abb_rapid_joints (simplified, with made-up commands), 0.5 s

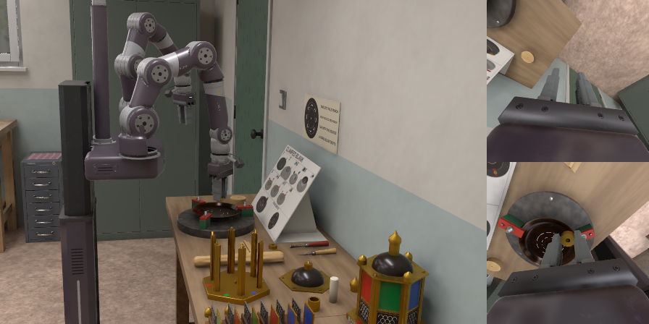R joints -15 19 38 113 0 10 -122, 338 -112 960, 0 0 -100, -68 -73 0, 26. L joints 41 -10 19 125 1 40 -12, 269 364 1158, 8 5 -100, -48 87 1, 34. Torso joints 814. Base. Camera 23 -1826 1470, 22 95 -22, 98 -22 3
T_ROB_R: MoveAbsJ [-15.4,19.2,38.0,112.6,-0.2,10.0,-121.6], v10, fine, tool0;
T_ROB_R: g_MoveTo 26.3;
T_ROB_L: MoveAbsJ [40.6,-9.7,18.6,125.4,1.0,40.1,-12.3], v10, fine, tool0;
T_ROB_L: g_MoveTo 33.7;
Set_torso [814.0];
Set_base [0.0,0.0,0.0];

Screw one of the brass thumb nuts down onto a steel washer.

T_ROB_R: MoveAbsJ [-15.1,20.0,37.7,111.6,0.1,10.7,-122.2], v150, fine, tool0;
T_ROB_R: g_MoveTo 0.0;
T_ROB_L: MoveAbsJ [39.8,-8.9,18.7,124.7,0.6,40.2,-11.2], v150, fine, tool0;
Set_base [-57.3,1.4,-0.1];
